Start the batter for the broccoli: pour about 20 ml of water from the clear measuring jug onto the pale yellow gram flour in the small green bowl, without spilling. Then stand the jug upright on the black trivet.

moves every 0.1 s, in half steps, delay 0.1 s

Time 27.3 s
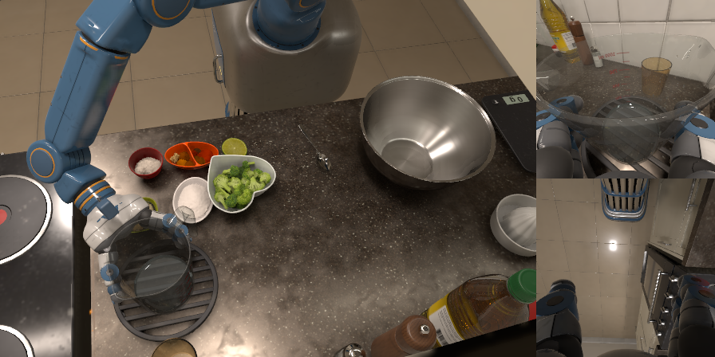C559 R415622453500600500522500402115t500428616i515570617m485570617e462548511 L463663311568534436431502428104t500569617i515441618m485444619e467591386

hold
L502502500t500486505i499515501m502516501
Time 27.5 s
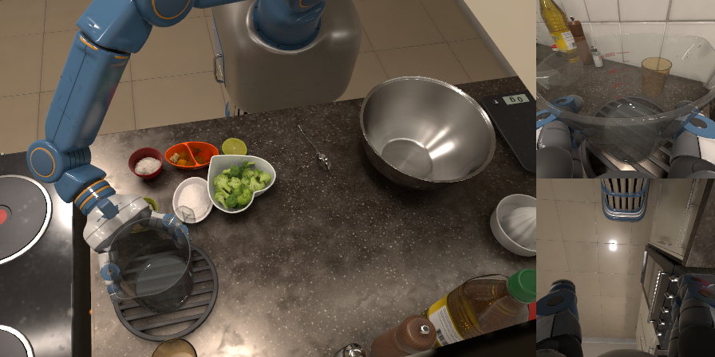C559 R415622453500600500522500402115t500428616i515570617m485570617e462548511 L463663311568534436431502428105t500570616i515441618m485444619e467591386

Lt500495502i499505501m501505501
Lt500501500i500499500m500499500
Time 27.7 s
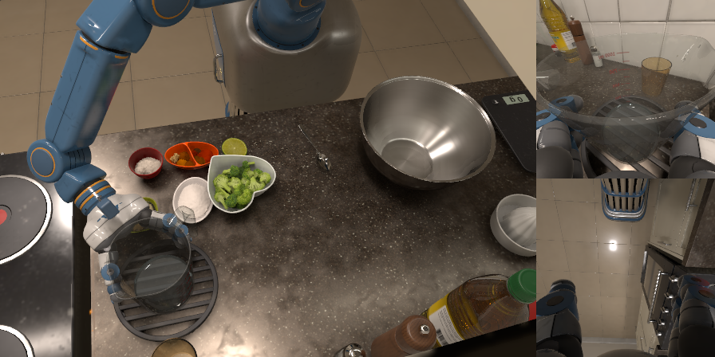C559 R415622453500600500522500402115t500428616i515570617m485570617e462548511 L463663311568534435431501428105t500570616i515441618m485444619e467591386

Li500499500m500499500
Li500499500m500499500
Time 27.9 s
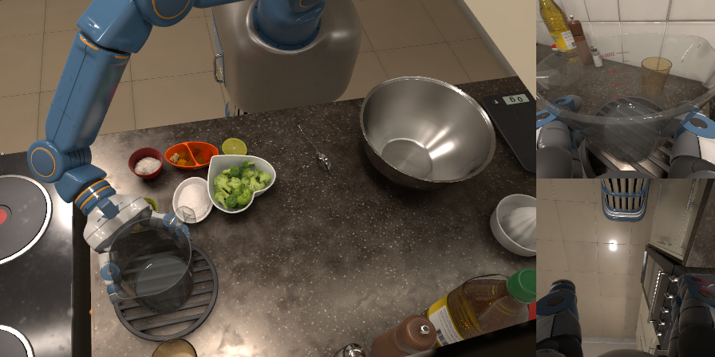C559 R415622453500600500522500402115t500428616i515570617m485570617e462548511 L463663311568534435431501428108t500572616i515439618m485442619e467591386

Li500498501m500498501
Li500497501m500497501
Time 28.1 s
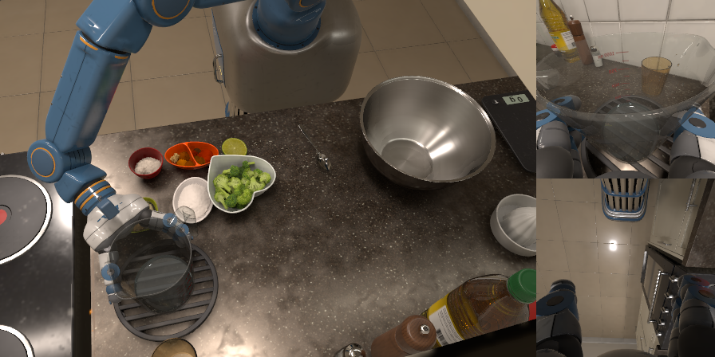C559 R415622453500600500522500402115t500428616i515570617m485570617e462548511 L463663311568534435431502428110t500572615i515438618m485441619e467591386

Lt500498501
Lt500498501
